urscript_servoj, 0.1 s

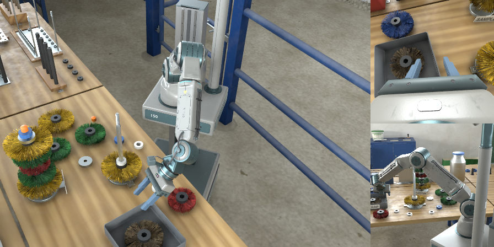R joints -27 45 -10 83 -50 46 -78, 722 97 897, 48 -51 -71, -72 -69 0, 58. Torso joints 441. Base. Camera 1478 436 1944, -73 -20 -65, -30 95 5
servoj([-0.4764, 0.7772, -0.1769, 1.4509, -0.8807, 0.7977, -1.3684])
rq_move(121)
set_torso([0.441])
set_base([0.000, 0.000, 0.0000])

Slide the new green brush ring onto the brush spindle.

servoj([-0.5188, 0.6864, -0.2243, 1.6188, -0.8807, 0.8276, -1.2342])
set_base([0.000, 0.000, 0.0002])
